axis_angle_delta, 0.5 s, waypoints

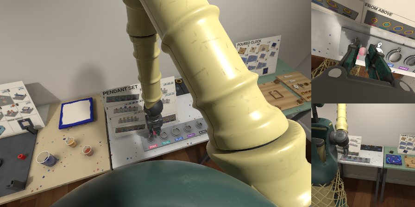R 503 -124 897, -1 -1 -100, 1 -100 1, 24. Base. Head -16 51. Camera 123 -21 1637, 60 -17 -78, -28 -96 0

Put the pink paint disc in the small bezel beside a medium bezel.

position: -0.5 2.4 -1.1; rotation: 0.94 -0.32 -0.08 0.3; gripper: 1.9
base: 0.0 0.0 0.0
